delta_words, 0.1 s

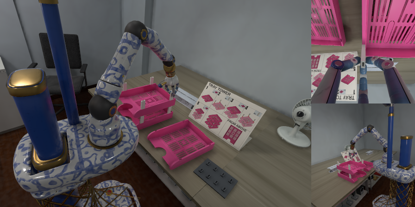R 177 597 1027, 27 95 15, -11 -13 99, 11, tips 0 -14 146, 12 8 146, -10 6 145. Base. Camera 822, 5 56 83, 100 -10 0

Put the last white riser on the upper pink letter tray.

R open 9t500494500i505503500m494503500 B500500500
